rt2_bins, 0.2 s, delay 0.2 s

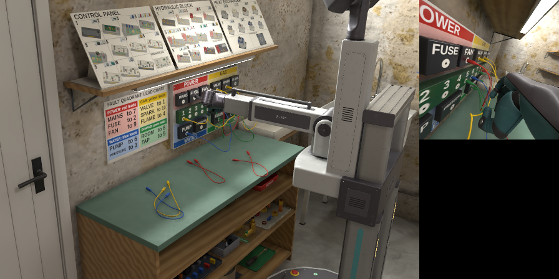R 722 -153 271, 38 -34 -86, -8 -94 34, 6, tips 17 30 104, 18 66 105, 6 36 86, -8 32 78, -18 32 70. Base. Camera -455 1824 1027, 48 -80 -37, -85 -52 2

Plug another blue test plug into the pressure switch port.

0 129 128 128 128 128 128 237 128 128 128 128 128 128 128 128 128 128 128 128 128 128 128 132 147 128
